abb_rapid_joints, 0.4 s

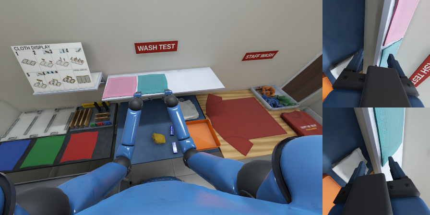R joints -13 17 100 -13 -64 -76, 693 -114 1158, 82 0 -57, 57 0 82, 69. L joints -16 17 100 -14 -64 105, 689 95 1158, 82 -1 -57, 57 -1 82, 72. Torso joints 842. Base. Head -6 52. Camera 105 -8 1761, 61 -7 -79, -11 -99 0
T_ROB_R: MoveAbsJ [-13.5,17.3,100.3,-12.6,-63.7,-76.3], vmax, fine, tool0;
T_ROB_R: g_MoveTo 69.2;
T_ROB_L: MoveAbsJ [-15.6,17.4,100.2,-13.8,-64.1,104.9], vmax, fine, tool0;
T_ROB_L: g_MoveTo 71.6;
Set_torso [842.1];
Set_base [0.0,0.0,0.0];
Set_head [-6.1,51.9];

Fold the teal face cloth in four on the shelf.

T_ROB_R: MoveAbsJ [-13.1,18.5,97.8,-12.4,-62.3,-76.3], vmax, fine, tool0;
T_ROB_L: MoveAbsJ [-15.3,18.5,97.7,-13.7,-62.8,104.9], vmax, fine, tool0;
Set_base [0.0,0.2,0.0];
Set_head [-6.0,52.0];
